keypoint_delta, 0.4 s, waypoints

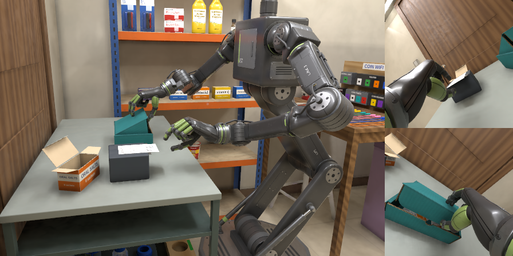R -200 270 1189, -35 93 -14, -91 -37 -20, 48, tips 15 16 124, 24 78 125, 7 80 125, -10 41 61, -21 40 56. L -60 284 893, -81 54 -23, 52 84 14, 14, tips 15 -26 125, 15 -67 126, 7 -44 74, -10 -40 67, -22 -39 60. Base. Camera 372, 0 26 97, 100 -2 0

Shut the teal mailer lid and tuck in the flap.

R506507502477492493507500500t500506500i500497500m499494499r500500499l500500499 L500500500497496499502504500t500500500i500500500m500500500r499500499l501500500 B500500500
